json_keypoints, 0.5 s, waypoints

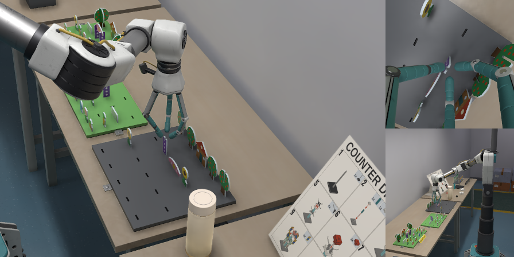R 577 -249 70, 0 1 -100, 100 -9 0, 18, tips 0 -15 199, 14 8 200, -14 8 199. Base. Camera -99 -1442 1124, 43 67 -60, 86 -50 5
{"arm": {"points": [577.0, -249.2, 189.6, 557.7, -246.8, 69.7, 596.0, -250.4, 69.6], "thumb": [0.0, -15.4, 199.2], "index": [13.7, 7.7, 199.7], "middle": [-13.7, 7.8, 199.3]}, "base": [0.0, 0.0, 0.000]}

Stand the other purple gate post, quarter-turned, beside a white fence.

{"arm": {"points": [576.3, -252.2, 161.8, 557.8, -249.9, 41.8, 595.6, -253.9, 41.9], "index": [13.7, 7.5, 199.7], "middle": [-12.9, 7.6, 199.1]}}
